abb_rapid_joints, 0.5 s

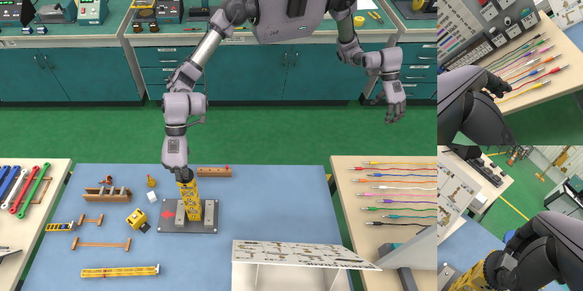R joints 23 47 101 36 -85 20, 543 -531 1074, 1 -2 -100, 97 -25 2, 18, tips 15 29 124, 22 63 125, 5 63 125, -12 43 55, -28 40 51. L joints -11 28 138 19 -87 20, 396 329 968, 0 0 -100, -100 0 0, 96, tips 15 12 123, 26 -105 124, 5 -106 125, -16 -106 122, -40 -102 103. Torso joints 494. Base. Camera 1028 -508 1802, -61 12 -79, 24 97 -4
T_ROB_R: MoveAbsJ [22.8,47.4,101.3,36.1,-85.1,20.4], vmax, fine, tool0;
T_ROB_R: g_MoveTo 18.4;
T_ROB_R: Set_thumb [15.4,29.5,123.9];
T_ROB_R: Set_index [21.9,63.0,125.1];
T_ROB_R: Set_middle [5.0,62.6,125.5];
T_ROB_R: Set_ring [-11.8,43.5,55.3];
T_ROB_R: Set_little [-27.7,39.9,50.5];
T_ROB_L: MoveAbsJ [-10.7,27.9,137.8,18.7,-86.6,20.2], vmax, fine, tool0;
T_ROB_L: g_MoveTo 96.0;
T_ROB_L: Set_thumb [15.1,12.0,123.1];
T_ROB_L: Set_index [25.9,-105.5,124.4];
T_ROB_L: Set_middle [5.0,-106.2,125.3];
T_ROB_L: Set_ring [-16.1,-106.3,121.7];
T_ROB_L: Set_little [-39.7,-102.1,103.2];
Set_torso [494.2];
Set_base [0.0,0.0,0.0];

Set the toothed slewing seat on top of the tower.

T_ROB_R: MoveAbsJ [21.3,47.0,101.1,35.3,-83.5,20.3], vmax, fine, tool0;
T_ROB_R: g_MoveTo 3.6;
T_ROB_R: Set_thumb [17.9,50.6,117.0];
T_ROB_R: Set_index [20.9,52.4,122.1];
T_ROB_R: Set_middle [5.0,51.2,121.1];
T_ROB_R: Set_ring [-11.6,43.5,55.3];
T_ROB_R: Set_little [-27.3,39.2,51.0];
T_ROB_L: MoveAbsJ [-10.6,27.8,137.7,18.6,-86.6,20.1], vmax, fine, tool0;
T_ROB_L: Set_thumb [15.0,12.0,123.1];
Set_base [0.1,-0.1,0.0];
